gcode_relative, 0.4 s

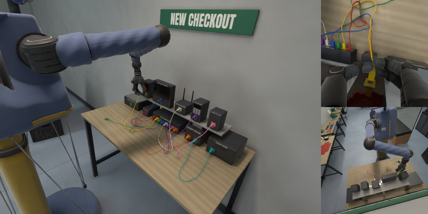R 783 -23 208, 8 -10 -99, -7 99 -10, 0, tips 0 -13 158, 15 5 159, -15 13 160. Base. Camera -145 -1050 787, 68 58 -45, 67 -74 6

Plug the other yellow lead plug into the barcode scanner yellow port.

G91 G1 X8.7 Y0.0 Z-4.3
